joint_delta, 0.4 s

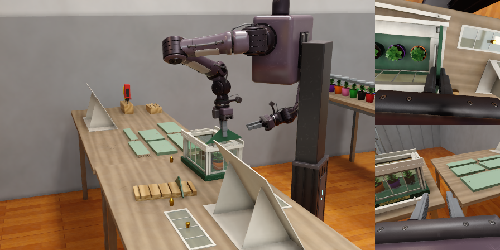R joints 6 70 -99 92 64 23 57, 293 -277 140, 78 56 -26, 59 -81 0, 34. L joints 84 31 -118 128 -69 -17 58, 249 108 203, -9 2 -100, -80 59 9, 6. Torso joints 922. Base. Camera -582 1760 732, 51 -82 -26, -85 -52 -1

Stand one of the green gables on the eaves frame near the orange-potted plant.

R500500500501500500499500 L492457513420467604478494 B500500500
